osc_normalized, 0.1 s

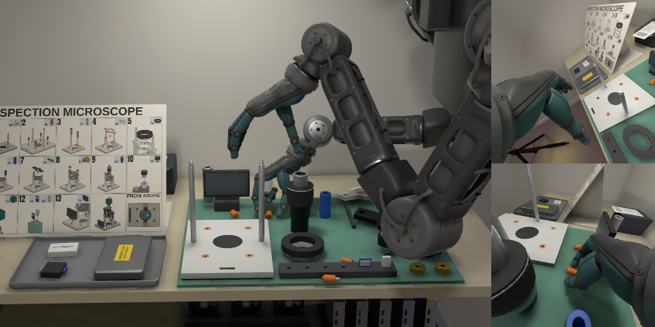R 366 -307 23, 6 42 -90, 99 -15 0, 15, tips 15 25 124, 16 67 125, 6 43 74, -10 40 66. L 386 -49 269, 0 0 -100, -100 0 0, 96, tips 15 12 123, 21 -106 124, 4 -106 125, -13 -107 122. Base. Camera 443 1196 701, -1 -94 -35, -100 2 -1

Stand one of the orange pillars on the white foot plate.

[0.000, 0.000, 0.000, 0.000, 0.000, 0.000, 1.00, 0.000, 0.011, 0.002, 0.001, -0.011, 0.001, 0.000, 0.000, 0.000, 0.000, 0.000, 0.000, 0.000, 0.000, 0.000, 0.000, 0.000, 0.000, -1.00, 0.000, 0.000, 0.000, 0.000, 0.000, 0.000, 0.000, 0.000, 0.000, 0.000, 0.000, 0.000, 0.000, 0.000, 0.000]
